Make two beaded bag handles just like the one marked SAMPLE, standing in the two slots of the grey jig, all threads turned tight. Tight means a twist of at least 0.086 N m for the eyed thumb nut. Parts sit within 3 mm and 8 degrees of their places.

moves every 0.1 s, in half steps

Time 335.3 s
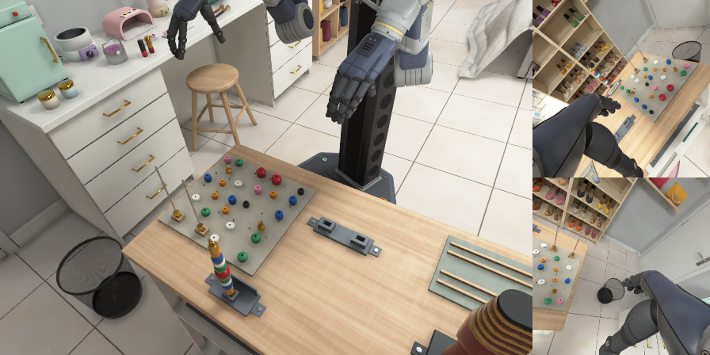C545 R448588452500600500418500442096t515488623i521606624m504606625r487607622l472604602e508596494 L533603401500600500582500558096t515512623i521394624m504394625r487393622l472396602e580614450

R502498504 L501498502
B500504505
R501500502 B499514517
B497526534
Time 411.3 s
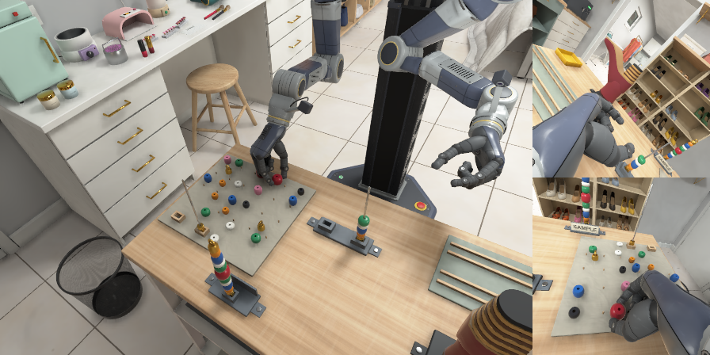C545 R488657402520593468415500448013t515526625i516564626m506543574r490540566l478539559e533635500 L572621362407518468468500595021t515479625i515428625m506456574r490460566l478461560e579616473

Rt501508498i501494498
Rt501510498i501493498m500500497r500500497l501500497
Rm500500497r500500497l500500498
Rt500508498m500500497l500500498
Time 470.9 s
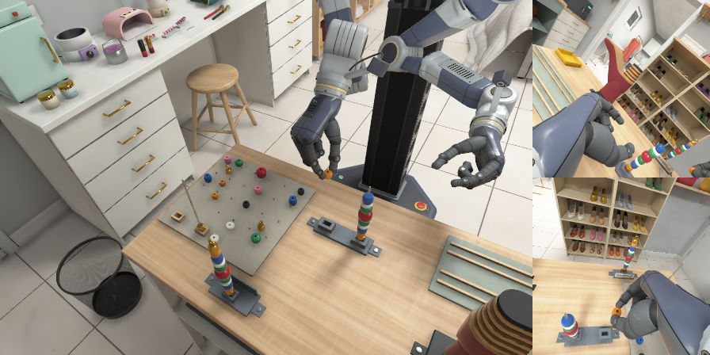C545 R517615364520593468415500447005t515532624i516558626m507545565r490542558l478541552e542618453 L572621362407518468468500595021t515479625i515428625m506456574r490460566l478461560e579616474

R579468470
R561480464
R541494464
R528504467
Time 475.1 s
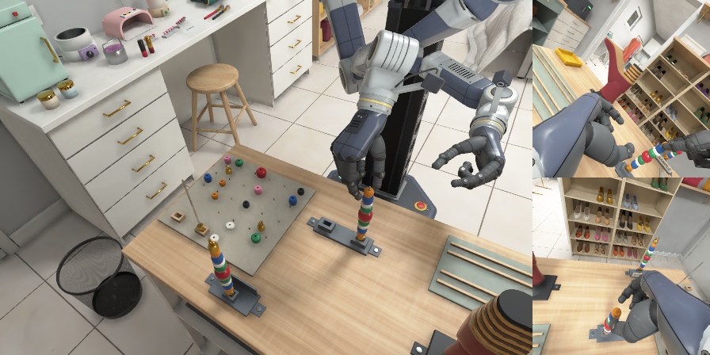C545 R532618353520593468415500447017t515525624i515569625m506544572r490540565l479538557e546614450 L572621362407518468468500595021t515479625i515428625m506456574r490460566l478461560e579616473

Ri500499500m500499503r500500502
Rm500500502l500500502
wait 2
Rt500496501i500505501m500500504
Rt500485502i502517502m499504521
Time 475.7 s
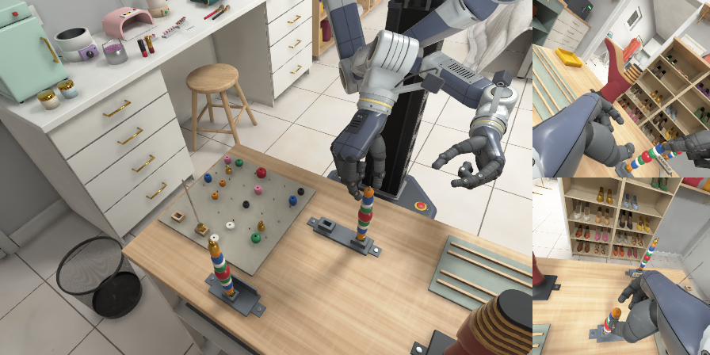C545 R532618353520593468415500447020t515523625i515572626m506543577r490540566l478539559e546614450 L572621362407518468468500595021t515479625i515428625m506456574r490460566l478461560e579616473

Rt500474501i504527501m498525543
Rt500470498i505526499m497548545
Rt500477497i506519497m501556527
Ri505510498m502534507
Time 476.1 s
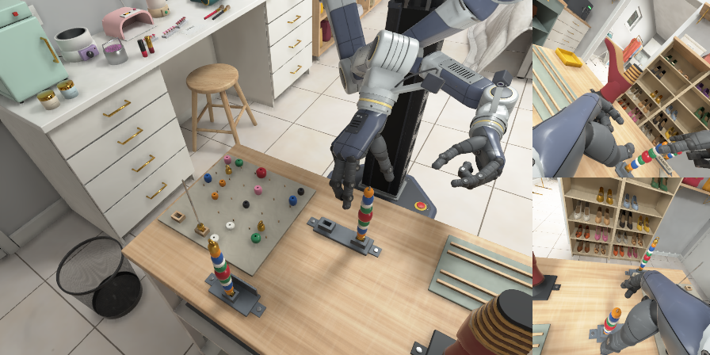C545 R532618353520593468415500447094t515490624i522603625m505595627r490540566l478539559e546614450 L572621362407518468468500595021t515479625i515428625m506456574r490460566l478461560e579616473

Rm502518499
Rm501507499
hold
hold
hold
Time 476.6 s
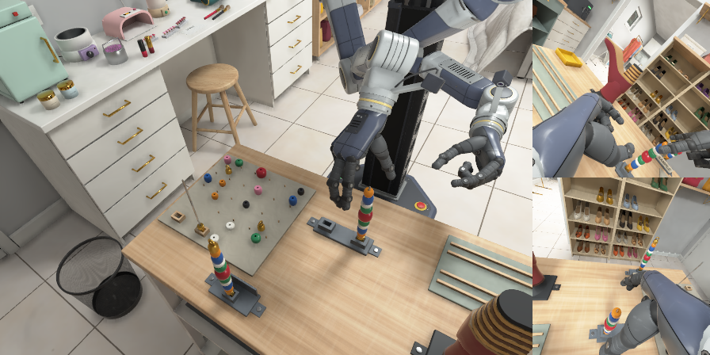C545 R532618353520593468415500447096t515488623i524606624m506606625r490540566l478539559e546614450 L572621362407518468468500595021t515479625i515428625m506456574r490460566l478461560e579616473

R492492516t500506501i500496501m500497500 L480498499
R481486534500502500500t500516501i500486501m500489500 L455500497
R466486548503504501500t500516501i500485501m500488500 L431502496e486482512
R454492557503504501500t500513500i500489500m500488500 L420500496e480480510
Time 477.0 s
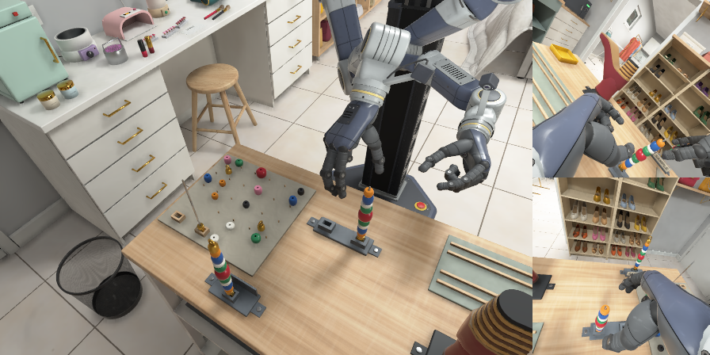C545 R528616359519593468414500449078t515502624i524593626m506596625r490540566l479539559e545616452 L563621361407518468468500595021t515479625i515428625m506456574r490460566l478461560e578614475

R444506559505508502500t500513500i500489500m500488500 L431500496e485484506
R436520556510512503500t500515500i500489500m500488500 L454500497e491490504
R436526554512514502500t500514500i500489500m500488500 L478498500e494494500
R436528554512516504500t500511500i500488500m500488500 Le497498499
